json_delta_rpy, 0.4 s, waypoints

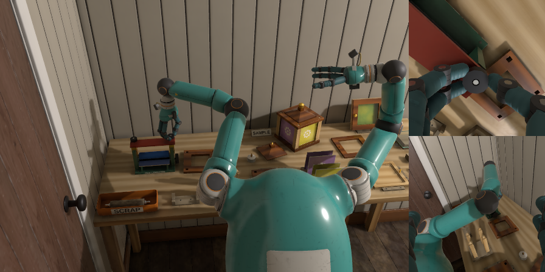R 312 -123 1294, 22 96 -19, 96 -25 -16, 126, tips 0 -75 146, 12 74 147, -12 74 147. L 508 405 943, 1 0 -100, 72 -70 1, 20, tips 0 20 145, 12 -17 145, -12 -18 146. Base. Camera -822 247 1878, 81 1 -58, -1 -100 -3

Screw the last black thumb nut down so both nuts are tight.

{"right": {"position": {"x": -0.3, "y": -0.1, "z": 0.1}}, "left": {"position": {"x": -3.4, "y": -1.0, "z": 0.1}, "rotation": {"roll": 0.5, "pitch": 0.8, "yaw": -55.2}, "grip": 0.04, "thumb": {"thumb_x": 0.0, "thumb_y": -18.1, "thumb_z": -6.9}, "index": {"index_x": 0.0, "index_y": 10.0, "index_z": -4.0}, "middle": {"middle_x": 0.0, "middle_y": 14.9, "middle_z": -4.8}}}
